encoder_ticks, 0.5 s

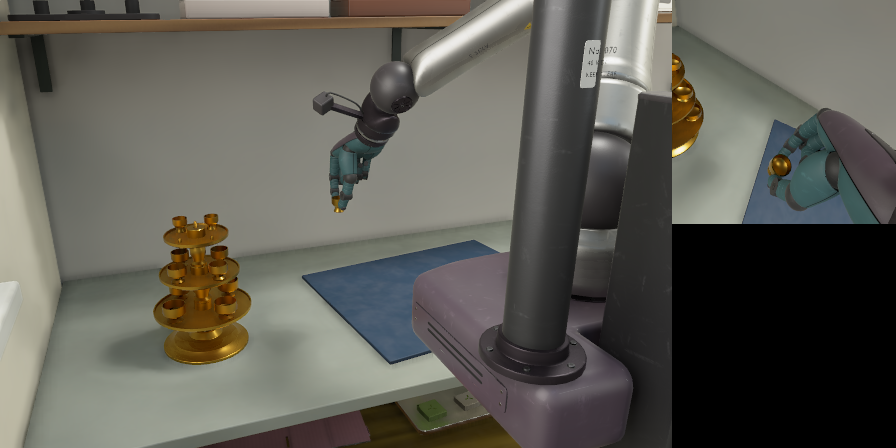R joints 46 41 75 121 86 -37 -88, 499 133 269, 0 17 -98, 100 0 0, 11, tips 15 28 124, 15 64 125, 6 45 63, -10 42 56, -22 42 51. Torso joints 830. Base. Camera -417 456 569, 89 -31 -34, -33 -94 -1
2566,2516,2901,3430,3023,1629,1048,11,15,28,124,15,64,125,6,45,63,-10,42,56,-22,42,51,830,0,0,2048

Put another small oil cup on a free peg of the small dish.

2277,2621,2853,3254,3045,1562,955,0,16,38,121,16,54,122,6,45,62,-10,42,56,-21,42,51,830,0,0,2048
